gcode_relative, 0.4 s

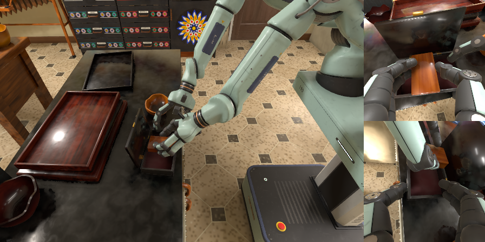R 725 -76 47, 39 63 -67, 92 -25 30, 81, tips 0 -52 177, 15 44 178, -15 59 178. L 749 10 85, 74 -8 -67, -17 -98 -6, 47, tips 0 36 176, 15 -26 176, -15 -40 178. Camera 676 516 686, 0 -71 -70, -100 1 -1

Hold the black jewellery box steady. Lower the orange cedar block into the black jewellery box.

T1 G91 G1 X0.4 Y-0.7 Z0.1 A0.0 B0.0 C0.0 S68.3
T1 M100 (thumb) 0.0 -5.0 0.1
T1 M100 (index) 0.0 4.0 0.0
T1 M100 (middle) 0.0 2.4 -0.7
T2 G91 G1 X4.1 Y-3.7 Z-4.9 A0.5 B-0.1 C0.5 S32.3
